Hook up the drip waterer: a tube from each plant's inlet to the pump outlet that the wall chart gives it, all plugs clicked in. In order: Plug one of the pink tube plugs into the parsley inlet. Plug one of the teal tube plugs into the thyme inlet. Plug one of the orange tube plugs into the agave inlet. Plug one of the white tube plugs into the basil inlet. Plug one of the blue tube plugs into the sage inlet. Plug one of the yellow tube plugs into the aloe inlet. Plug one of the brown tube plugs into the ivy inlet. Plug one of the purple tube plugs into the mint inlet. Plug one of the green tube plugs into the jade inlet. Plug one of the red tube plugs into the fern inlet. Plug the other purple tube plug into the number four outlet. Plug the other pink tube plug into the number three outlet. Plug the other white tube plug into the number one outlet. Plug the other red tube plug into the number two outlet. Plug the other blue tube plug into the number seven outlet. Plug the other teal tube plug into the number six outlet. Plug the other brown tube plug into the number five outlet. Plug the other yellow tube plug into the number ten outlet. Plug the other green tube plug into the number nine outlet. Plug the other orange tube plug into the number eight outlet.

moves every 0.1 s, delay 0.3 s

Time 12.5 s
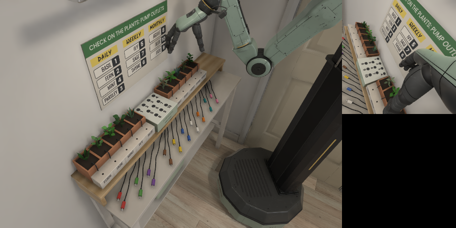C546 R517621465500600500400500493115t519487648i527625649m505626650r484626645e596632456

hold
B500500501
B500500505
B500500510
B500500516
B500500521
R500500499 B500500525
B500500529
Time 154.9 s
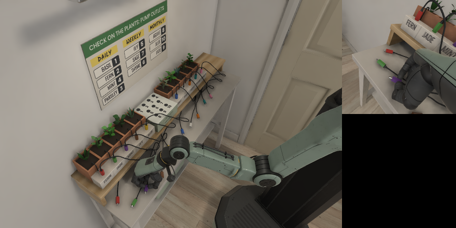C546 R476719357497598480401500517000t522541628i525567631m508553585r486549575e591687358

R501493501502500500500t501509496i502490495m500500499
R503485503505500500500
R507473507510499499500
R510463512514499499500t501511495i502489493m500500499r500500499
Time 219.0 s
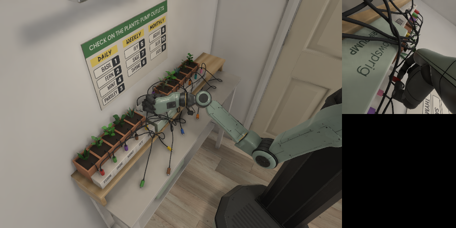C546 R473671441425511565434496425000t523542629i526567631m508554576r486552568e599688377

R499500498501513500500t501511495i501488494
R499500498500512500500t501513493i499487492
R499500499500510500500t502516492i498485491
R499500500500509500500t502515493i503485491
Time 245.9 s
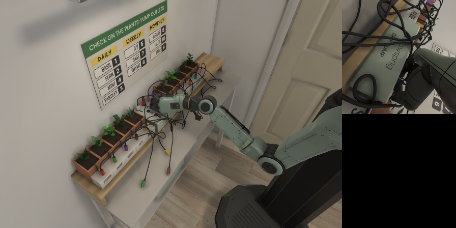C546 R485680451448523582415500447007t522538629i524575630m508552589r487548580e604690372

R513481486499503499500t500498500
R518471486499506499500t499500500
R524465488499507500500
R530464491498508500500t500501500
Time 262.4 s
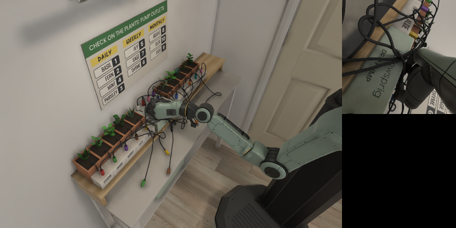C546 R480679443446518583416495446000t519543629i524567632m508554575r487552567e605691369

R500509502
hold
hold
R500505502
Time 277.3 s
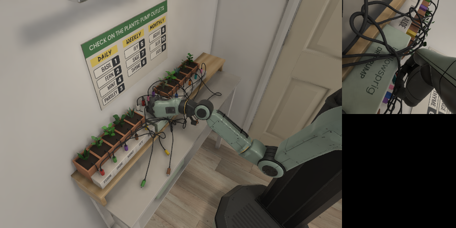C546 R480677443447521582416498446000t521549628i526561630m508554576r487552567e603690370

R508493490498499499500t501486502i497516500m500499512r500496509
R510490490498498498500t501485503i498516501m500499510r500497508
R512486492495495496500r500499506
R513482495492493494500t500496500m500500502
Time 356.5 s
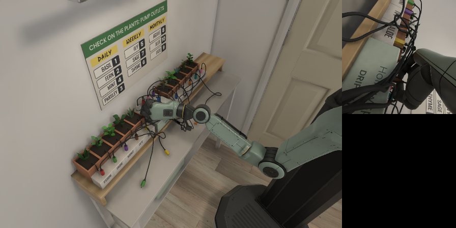C546 R474675435438521576421480442000t520542628i525567631m508554576r487552567e603690369

R500505500
R500506500
R500506500
R500507500
R500506500
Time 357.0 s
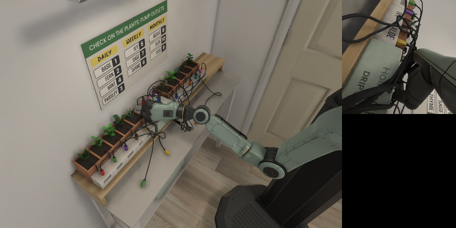C546 R474677435438521576421480442000t520542628i525567631m508554576r487552567e604690369

hold
hold
R501506500
hold
R501508500
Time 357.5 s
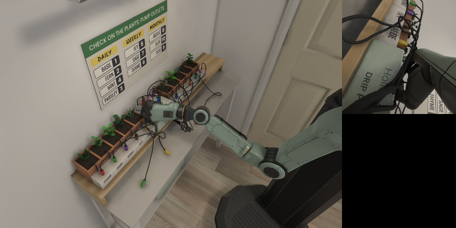C546 R474677435438521576421479442000t520542628i525567631m508554576r487552567e604690369

R501509500
R501510500
R501511500
hold
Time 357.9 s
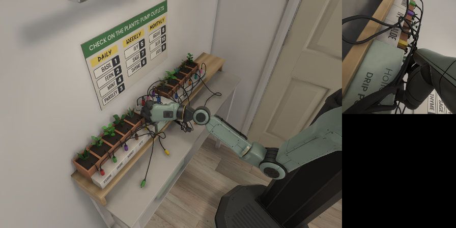C546 R474678435438521576422479442000t519542628i525567631m508554576r487552567e604691369

hold
R500510501
hold
R500509501
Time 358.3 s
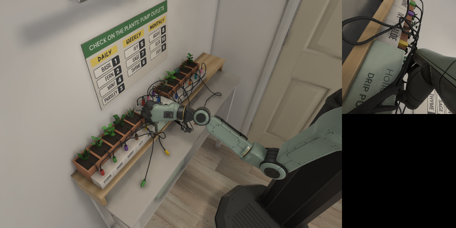C546 R474678435438521576422479442000t519543628i524568631m508554576r487552567e604691368

R500509502
R499509502
hold
hold
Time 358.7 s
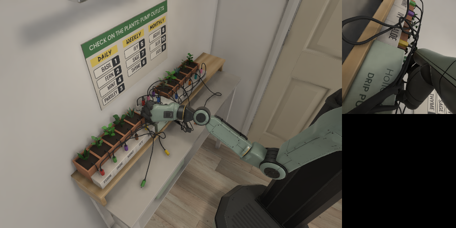C546 R474678435438521576422479442000t519543628i524568631m508554576r487552567e604691368

hold
R501509501
R502509500
R502509500
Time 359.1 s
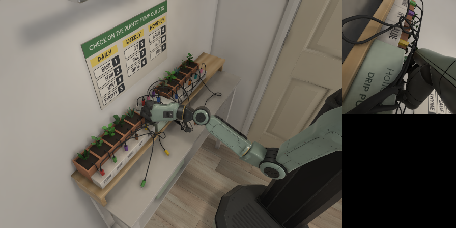C546 R474678435438521576422479442000t519543628i525568631m508554576r487552567e604691369

R503509500
hold
hold
hold
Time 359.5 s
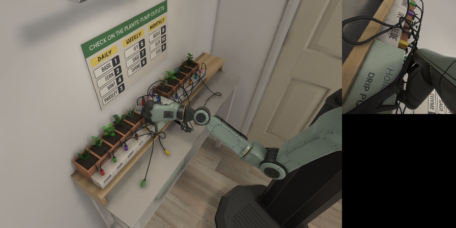C546 R474678435438521576421479442000t519543628i524568631m508554576r487552567e604691368

hold
R501509499
R500509499
R499509499
R499509498
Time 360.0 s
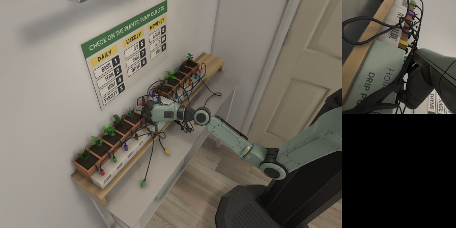C546 R474678435438521576421479442000t519543628i524568632m508554576r487552567e605691368

R499509498
R499510499
hold
hold
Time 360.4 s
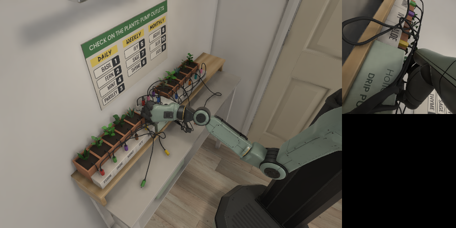C546 R474678435438521576421479442000t519543628i524568631m508554576r487552567e604691368

R499510499499499500500
R500510500
R501510500499500501500
R501510500498500502500
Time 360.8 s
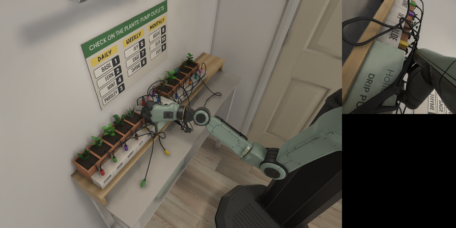C546 R474678435438521576422478442000t519543628i525568631m508554576r487552567e604691368

R501510500498500501500
R501510500499500500500
hold
hold
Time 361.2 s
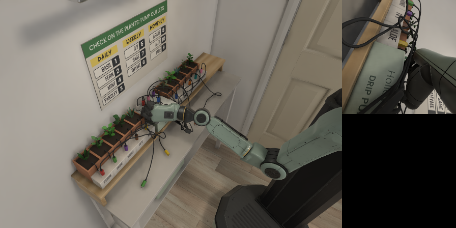C546 R474678435437520575423474442000t518543628i525568631m508554576r487552567e605691368

hold
R500506500t506516492i504481489m500500501r500500501
R500502500t505509496i502490494m500499506r500498505
Rt504501499i500500498m500498509r500497508
Rt504498500i500504499m500499507r500499506
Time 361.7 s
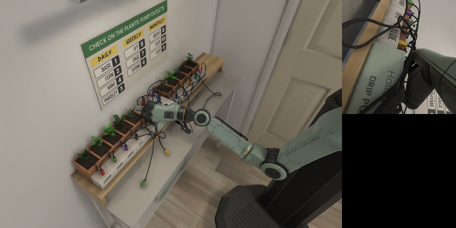C546 R474678435437520575423473443000t518543628i525568631m508554576r487552567e605691368

R500502499501500499500i500504499r500499507
R500500499502500498500i500503500m500500503r500499506
R499496499504500495500t502499501m500500503
R499492498505500493500i499501500m500500504
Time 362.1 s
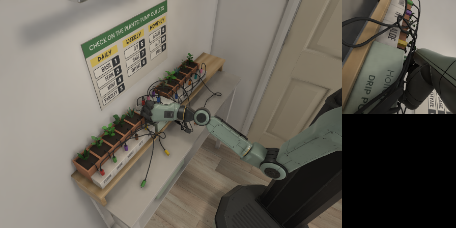C546 R474678435437521575423474442001t520541628i524570631m508552584r487549574e605691368

R499489498505500493500t501500500
R499490499505500493500t500501500
R499493500t499501500i500499500
R500498500501500499500t499501500
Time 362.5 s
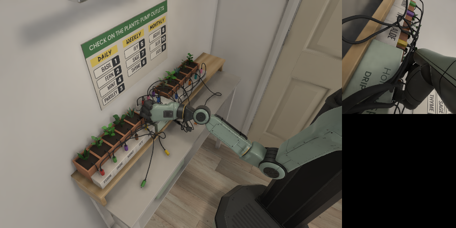C546 R474676435439521576421482441004t523540629i524573631m508552588r487548580e604690369

hold
Rt499501500i500498500
Rt500504500i501495500
R501500499t500504500
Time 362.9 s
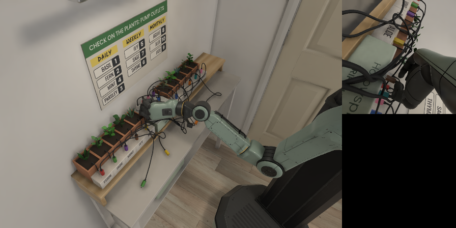C546 R474674434440522577420490440003t523540629i524573631m508552589r487548580e602690369

Rt500504500i501495500
Rt499504500i500495500
Rt500504500i500495500
Rt500504499i500495499
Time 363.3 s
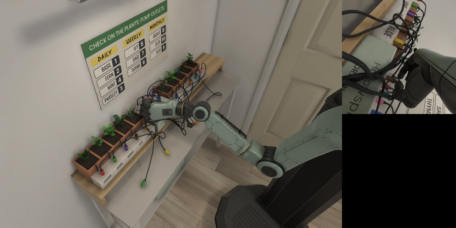C546 R474674434440521577420490440000t523543629i525569631m508552589r487548580e602690369

R499501501t500504499i501495499
Rt500505500i501495499
R500502501
R500503500t501505499
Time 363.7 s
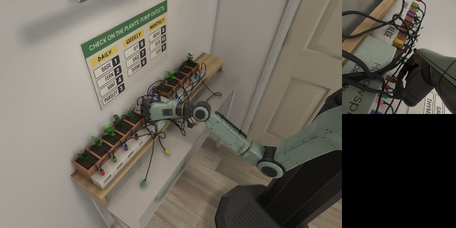C546 R474674434440521577420490440000t522547629i525564631m508552589r487548580e602690369

R500506500t501503498i500497498
R499509500t502510494i502490494m500500498r500501497
R499511500t503516490i503484489m500500496r500500496
R500513500t504520487i504480486
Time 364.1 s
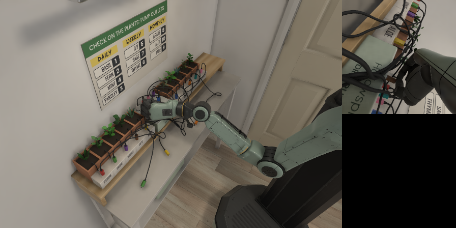C546 R474674434440521577420490440000t522549630i525563632m508552589r487548580e602690369

R500514500t504518488m500500496r500500497
Rm500500496r500500497
R499513501i504481487m500500496r500500497
Rt503510494i502489493m500500496r500500497
